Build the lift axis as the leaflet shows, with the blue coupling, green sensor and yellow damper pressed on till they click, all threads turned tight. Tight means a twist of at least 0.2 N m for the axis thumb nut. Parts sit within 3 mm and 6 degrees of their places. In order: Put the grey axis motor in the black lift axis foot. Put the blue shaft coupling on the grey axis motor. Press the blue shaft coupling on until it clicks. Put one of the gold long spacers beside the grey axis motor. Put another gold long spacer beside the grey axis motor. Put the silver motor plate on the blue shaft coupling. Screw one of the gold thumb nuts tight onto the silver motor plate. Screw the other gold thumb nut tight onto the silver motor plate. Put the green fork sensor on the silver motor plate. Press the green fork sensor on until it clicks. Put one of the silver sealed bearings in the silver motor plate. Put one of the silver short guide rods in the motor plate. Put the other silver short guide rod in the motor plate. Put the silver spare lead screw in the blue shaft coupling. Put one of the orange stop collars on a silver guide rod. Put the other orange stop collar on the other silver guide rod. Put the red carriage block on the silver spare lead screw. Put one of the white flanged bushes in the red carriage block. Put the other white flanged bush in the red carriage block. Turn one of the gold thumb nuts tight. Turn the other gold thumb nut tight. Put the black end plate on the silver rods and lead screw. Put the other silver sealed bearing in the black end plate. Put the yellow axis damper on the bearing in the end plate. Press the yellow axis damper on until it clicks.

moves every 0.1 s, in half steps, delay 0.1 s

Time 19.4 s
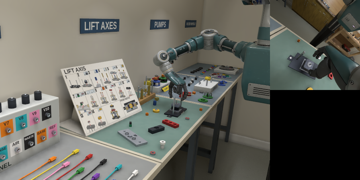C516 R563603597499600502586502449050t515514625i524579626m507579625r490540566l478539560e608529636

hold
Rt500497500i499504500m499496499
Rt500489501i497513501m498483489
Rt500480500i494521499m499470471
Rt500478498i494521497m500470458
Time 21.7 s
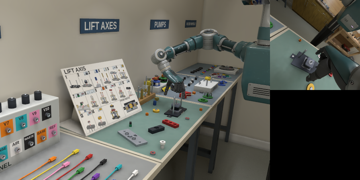C516 R559601601499600502586501449057t515497625i515595626m506544574r490540566l478539560e607529635

R439506554500476500500t500509500i500490500
R460504534500452500500t500510500i500488500e453504461
R477502520500434500500t500513500i500489500
R483500515502430500500i500489500
R484502515502430500500t500509500i500495500
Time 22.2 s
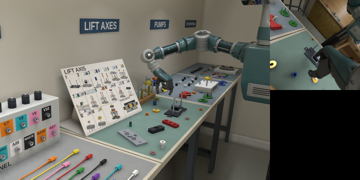C516 R547602612500600501598500482030t515515625i515577626m506544574r490540566l478539560e597531628

R483502515500430500500t500508500i500494500
R483502515500430500500t500501499i500495499
R483502513500430500500t500500499i500497500
R483502513500430500500t500501500
R484502515500430500500t501506499i501495499m500500499r500500499l501500499
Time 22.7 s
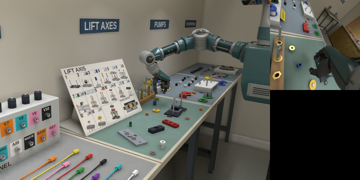C516 R542603616500600500590500543021t515521624i515570625m506544574r490540566l478539560e593529623

R484504515500430500500t500501501i500499500m500500501r500501500l501500500e506480501
R485506513500430500500t500501500i500498500m500500501
R485508513500430500500i499503501m500500501r500500501
R485512511500430500500
R488514510500430500500
